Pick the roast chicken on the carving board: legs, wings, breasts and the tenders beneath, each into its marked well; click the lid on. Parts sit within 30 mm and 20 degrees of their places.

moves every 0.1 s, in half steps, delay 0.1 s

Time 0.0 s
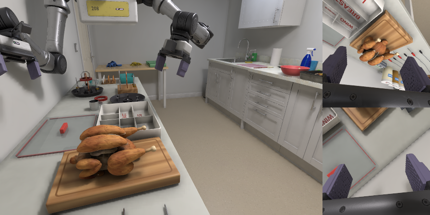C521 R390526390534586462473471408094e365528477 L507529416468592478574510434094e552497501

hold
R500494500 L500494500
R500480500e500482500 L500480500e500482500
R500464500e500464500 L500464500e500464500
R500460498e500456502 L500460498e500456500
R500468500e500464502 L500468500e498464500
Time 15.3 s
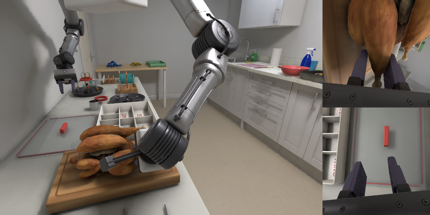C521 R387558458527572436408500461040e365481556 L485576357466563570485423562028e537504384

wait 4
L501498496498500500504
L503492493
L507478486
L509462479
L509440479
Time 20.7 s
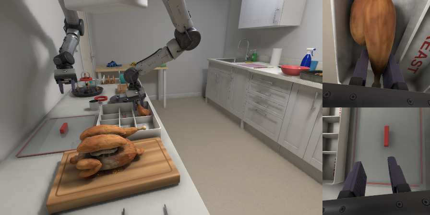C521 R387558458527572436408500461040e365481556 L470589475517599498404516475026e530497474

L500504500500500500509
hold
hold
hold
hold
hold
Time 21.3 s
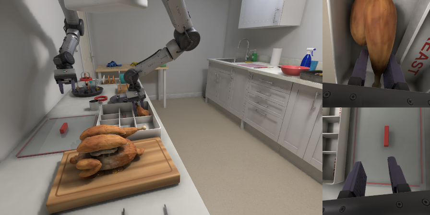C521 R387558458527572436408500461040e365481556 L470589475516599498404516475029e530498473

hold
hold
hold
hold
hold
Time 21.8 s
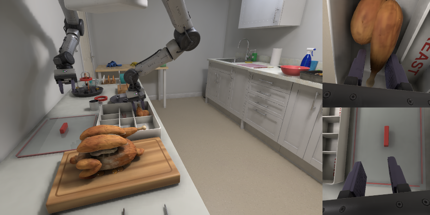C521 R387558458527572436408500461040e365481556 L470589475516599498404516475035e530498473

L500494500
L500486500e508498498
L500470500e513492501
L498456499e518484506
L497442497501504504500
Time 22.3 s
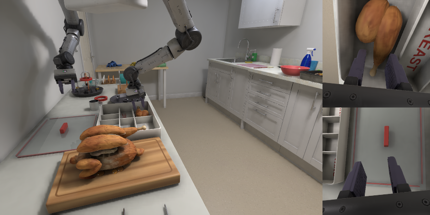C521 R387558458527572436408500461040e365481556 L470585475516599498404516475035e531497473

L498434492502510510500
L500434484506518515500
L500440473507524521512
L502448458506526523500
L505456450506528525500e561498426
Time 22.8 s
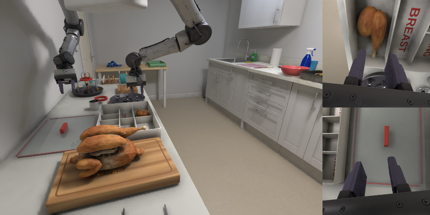C521 R387558458527572436408500461040e365481556 L470568470503600501401503490035e542491471

L504462439506528525500e559502410
L506468429506528525500
L508472422506528525500
L511478415506528525500
L511482409508528525500
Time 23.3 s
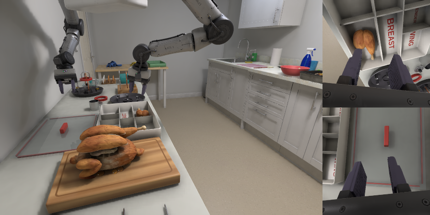C521 R387558458527572436408500461040e365481556 L472559452481598508403480515047e557490447

L512484405508528525500
L512488403506526525500
L512492403506526523500
L512496403507528523500
L513500400508528525500
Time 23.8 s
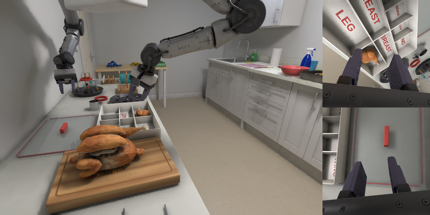C521 R387558458527572436408500461040e365481556 L475555427463591521417458537047e567484411

L514504404508528525500
L513506408508528525500
L509508418506524523500
L510508428505522521500
L510510436507524519500
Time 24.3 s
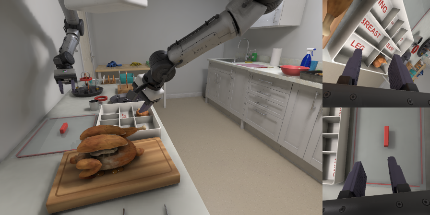C521 R387558458527572436408500461040e365481556 L479557402452579537440439552047e565470380

L508514437507524521500
L507516441507526523500
L506518447506526525500
L504520454506526525500
L500524465506526523500
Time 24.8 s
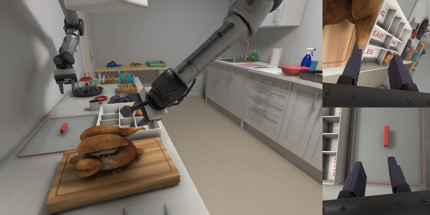C521 R387558458527572436408500461040e365481556 L481561386447566553467426559047e561470374

L498524476505522519500
L499520486503514514500
L501514494502508508500
hold
L500502500
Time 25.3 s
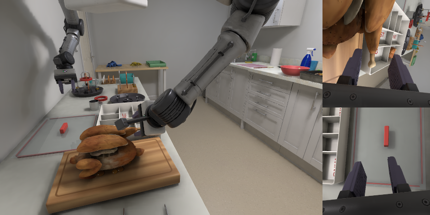C521 R387558458527572436408500461040e365481556 L481566381447557563486421560047e556479374

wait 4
L500502502
hold
hold
L502500500
hold
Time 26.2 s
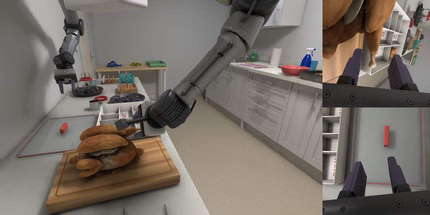C521 R387558458527572436408500461040e365481556 L481566381447557563486421560047e556480375

L500500500
L495506505
L490516511
L484530520
L477538526
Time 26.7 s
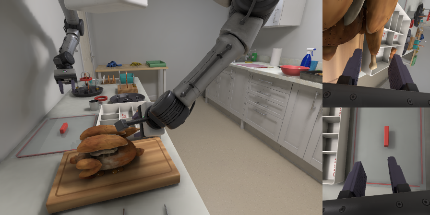C521 R387558458527572436408500461040e365481556 L480568382447557563486421560047e555481375

L478534528
L481526523
L487518515
L490510511
L495504505
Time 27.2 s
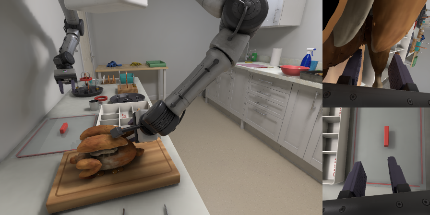C521 R387558458527572436408500461040e365481556 L475576388447557563486421560047e551489378

hold
hold
L500500500500500500475
hold
hold
hold
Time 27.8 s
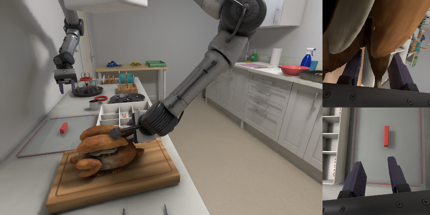C521 R387558458527572436408500461040e365481556 L474576389447557563486421560046e551489378

hold
hold
hold
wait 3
L501496504500500500504
L500490510
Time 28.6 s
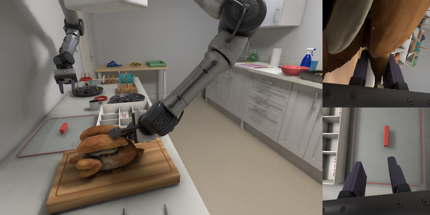C521 R387558458527572436408500461040e365481556 L474576389447557562486421560027e551489378

L500482518500498498500
L498478527499494494500
L498474527495486489500
L499474529492478483500
L500476533489474480500
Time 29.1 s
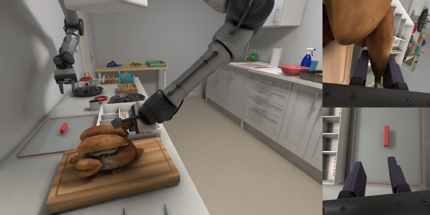C521 R387558458527572436408500461040e365481556 L474571394447563557476424560026e554485378

L500478533489472478500
L500480533489470480500
L500482533492472481500e523492529
L500484537491472480500e527506555
L502486536489470478500
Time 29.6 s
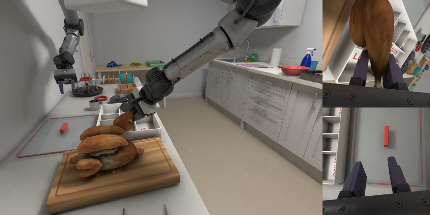C521 R387558458527572436408500461040e365481556 L474566404448577537447437557026e560478380

L504490536489470478500
R500500500 L504492536488470476500
L504494534488470476500
L504496536486468477500
L506500535487470478500
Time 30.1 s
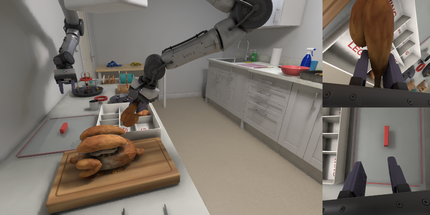C521 R387558458527572436408500461040e365481556 L475563413458589517423455545026e566483401

L506500535489470478500
L505502532488470476500e485524586
L505506532488470476500e480524581
L505510532489470478500
L507512531489470478500
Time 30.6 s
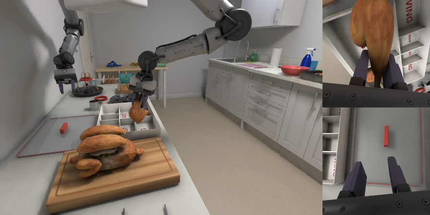C521 R387558458527572436408500461040e365481556 L477564423478597496405479522026e563489426

L507514529488472476500
L506516525488472476500
L507518521489470478500
L507520519491470478500
L508526517491472478500e453518554
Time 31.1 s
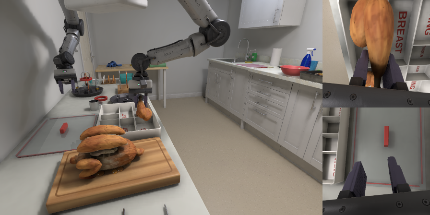C521 R387558458527572436408500461040e365481556 L479568430502599483400501495026e554493448

L505532513489474478500e451520544
L504532509492480483500e458518532
L501528506496486491500e472514519
L502516501497494495500
hold
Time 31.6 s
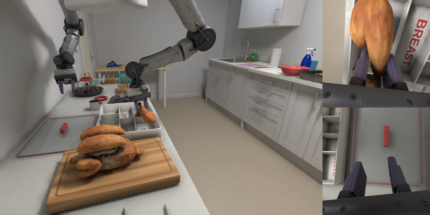C521 R387558458527572436408500461040e365481556 L480576432520596479404515476026e543498459

L500500502500500500500
hold
hold
L500506500
L500514500
L498526500
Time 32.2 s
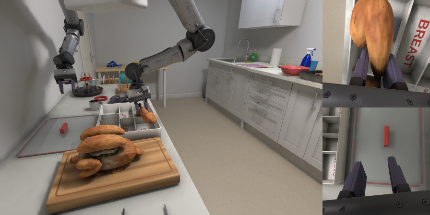C521 R387558458527572436408500461040e365481556 L480578433521595479404515476026e542498459

L498538500
L498540500
L500536500
L502530500
L502524500
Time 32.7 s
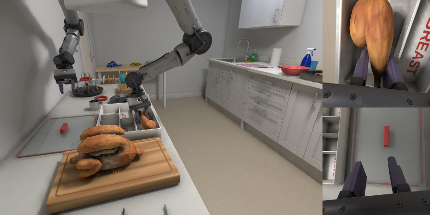C521 R387558458527572436408500461040e365481556 L480587433521595479404515476026e539501458

L500516500
L500510500500500500510e498506492
L502506500
L502502500
hold
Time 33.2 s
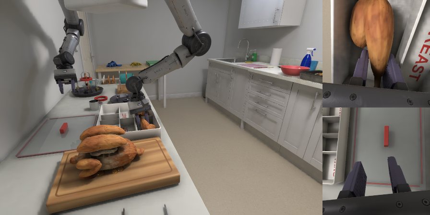C521 R387558458527572436408500461040e365481556 L480591433521596479404515476026e538503457

hold
hold
hold
hold
hold
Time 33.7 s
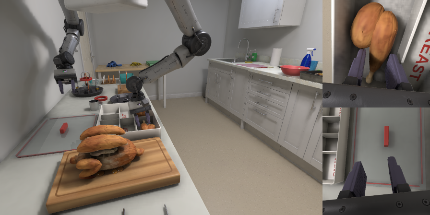C521 R387558458527572436408500461040e365481556 L480591433521596479404515476036e538503457

L500494500
L499486502
L499472502
L496456501
L497438495502500500500
L494426485504500501500e522484497
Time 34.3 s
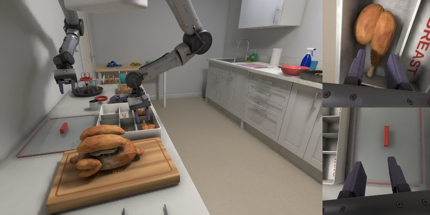C521 R387558458527572436408500461040e365481556 L479585433521596479404515476036e540501459

L489422463512500505500e522492480
L485424444516500508540e517504467
L483434426521500509500e507518453
L478444417523500511500e498530441
L476452409523500511500e486536433
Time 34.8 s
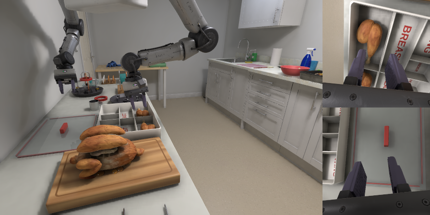C521 R387558458527572436408500461040e365481556 L477565422515598490403513477037e544500453

L476460405521500509500e479540429
L475466403519500510500e470540425
L475470401518500508500e465540422
L477476401518500508500e460538419
L476480399518500508500e459534413
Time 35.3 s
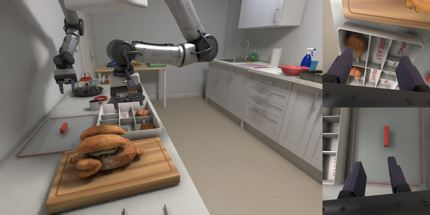C521 R387558458527572436408500461040e365481556 L470554397506599509402508479076e538511433

L475484401519500510500e474518391
L474488399519500510500e489498367
L476494399518500508500e496482359
L474500399521500509500e493472366
L473506402521500511500e487466376
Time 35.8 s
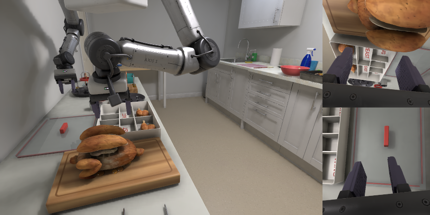C521 R387558458527572436408500461040e365481556 L464551370498596527402503481076e533513402

L473514402523500511500e478466388
L474530407523498511500e457482416
L474544418524498513500
L477562440521500511500
L482570459516502508500
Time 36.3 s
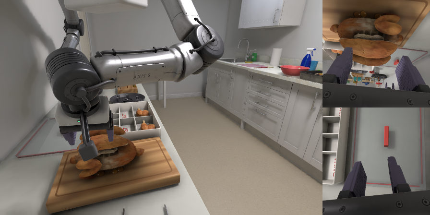C521 R387558458527572436408500461040e365481556 L457557344488588547402497480076e524508376

L487560480509500504500
L494542493502500501500
L500522500
L500508500
hold
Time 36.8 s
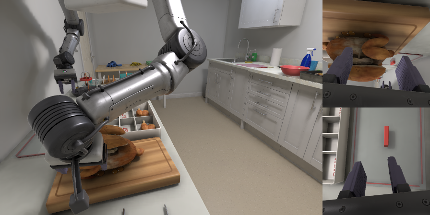C521 R387558458527572436408500461040e365481556 L454569338484583554402495480076e513509373

hold
L498510509
L495520515
L493534522
L493540524
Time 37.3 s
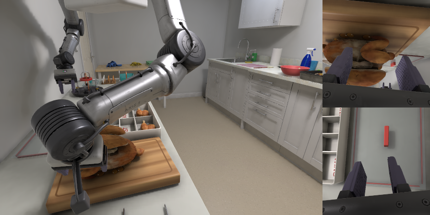C521 R387558458527572436408500461040e365481556 L454572340484583554402495480076e513510374

L493536524
L494530520
L497520513
L498512509
L499506504
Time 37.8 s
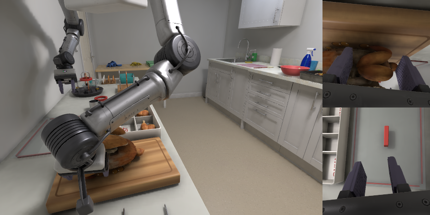C521 R387558458527572436408500461040e365481556 L452580345484583554402495480076e510513377

hold
hold
L500500500500500500478
hold
hold
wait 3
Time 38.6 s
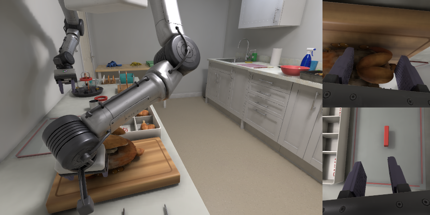C521 R387558458527572436408500461040e365481556 L452581345484583554402495480067e510513377

hold
hold
hold
L500500500500498500496
hold
hold
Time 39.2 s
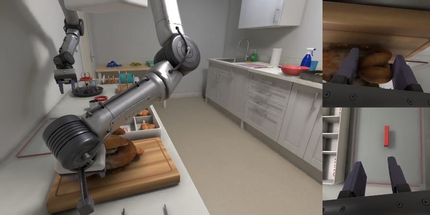C521 R387558458527572436408500461040e365481556 L452581345484583553402495479057e510513377

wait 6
L501496496500500500505
L502492489
L504480483
L507462476
L507436476
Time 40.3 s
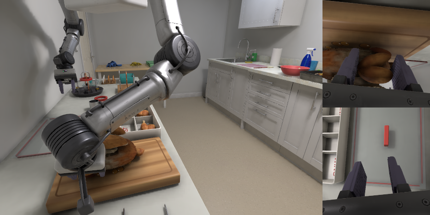C521 R387558458527572436408500461040e365481556 L452579344484583554402495479057e511512377

L505416485
L503400493
L501394504e541472482
L498400527500500500500e551466480
L495412548496500499500e557464482
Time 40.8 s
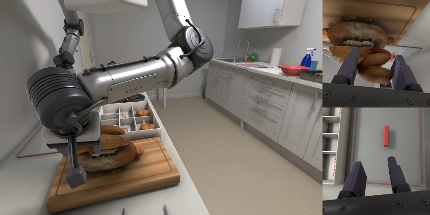C521 R387558458527572436408500461040e365481556 L453559340484583553402495479056e519507373

L491434574491500496500e549476501
L487454592485500495500e538494520
L483474603478500495500
L484488605476500493500
L484498605478498495500
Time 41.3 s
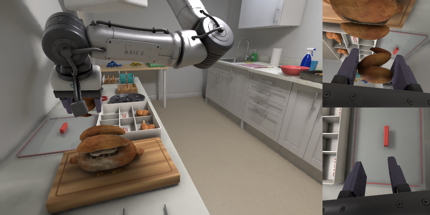C521 R387558458527572436408500461040e365481556 L451540361488590542402496480056e531503375

L484506607478498495500
L484514607480500494500
L484518605480500494500
L483520603480498494500
L484524605481498496500
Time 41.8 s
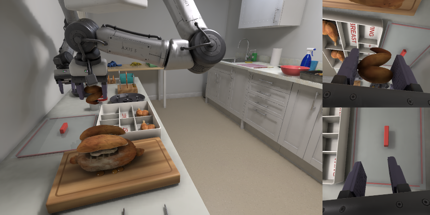C521 R387558458527572436408500461040e365481556 L446543389493597522402497479056e530510387

L483528603483500496500
L485530602482500494500
L485532600480500494500
L485534600480500494500
L484536598480498494500e470518583
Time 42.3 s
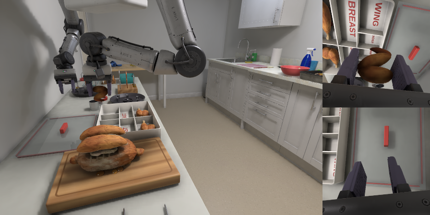C521 R387558458527572436408500461040e365481556 L441550417497600504402498479056e522519406

L484538598480498494500
L486542598478500495500
L485544594478500495500
L485548594476498495500e458506565
L485552592476498495500
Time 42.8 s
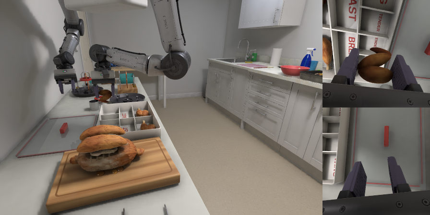C521 R387558458527572436408500461040e365481556 L437561443503599485402500478056e514522427

L486558581483500496500
L490560570489500496500
L493550549493500497500
L497534530
L498516511
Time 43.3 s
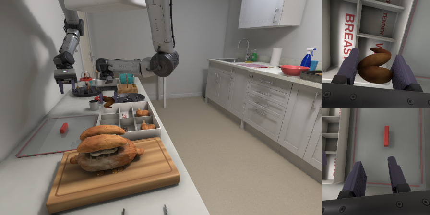C521 R387558458527572436408500461040e365481556 L434576463507595470403500478056e503522442

hold
hold
hold
hold
L500510500
L502520500e494502493
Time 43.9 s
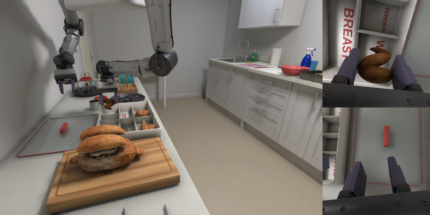C521 R387558458527572436408500461040e365481556 L434578465507595470403500478056e502522442

L500530500e492504492
L500536502e491502496
L499534506
L498528509
L496524509
